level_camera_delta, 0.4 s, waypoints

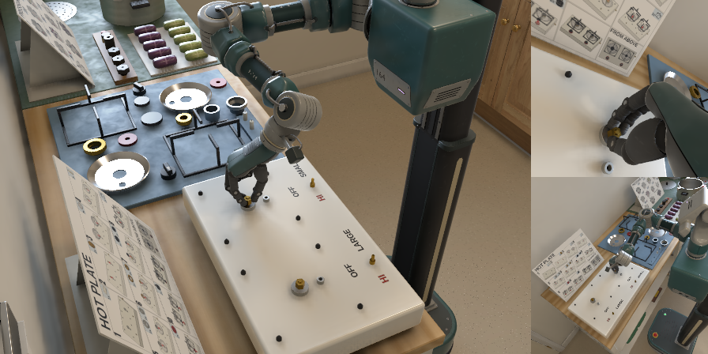R -50 806 886, 1 100 -1, -100 1 -9, 6, tips 15 35 124, 24 57 126, 6 57 125, -10 43 56, -22 41 51. Base. Camera 1767, -1 65 76, 100 2 0

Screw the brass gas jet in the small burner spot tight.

R500499499502593500494t501509497i498495498m500497498r500500500l501500500 B500500500
